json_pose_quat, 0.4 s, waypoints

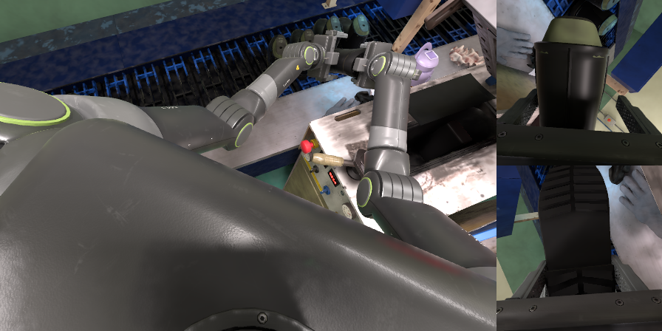R 750 -58 329, 70 26 -67, -64 -19 -75, 84. L 770 10 310, 75 -47 -47, 61 19 77, 108. Camera 113 23 886, 33 15 -93, 41 -91 0
{"right": {"position": [0.750, -0.058, 0.329], "rotation": [0.340, -0.737, 0.539, -0.227], "gripper": 0.084}, "left": {"position": [0.770, 0.010, 0.310], "rotation": [0.498, 0.622, 0.591, 0.126], "gripper": 0.108}}

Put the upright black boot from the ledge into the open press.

{"right": {"position": [0.748, -0.058, 0.337], "rotation": [0.348, -0.733, 0.535, -0.234], "gripper": 0.075}, "left": {"position": [0.719, 0.041, 0.339], "rotation": [0.498, 0.622, 0.592, 0.125]}}
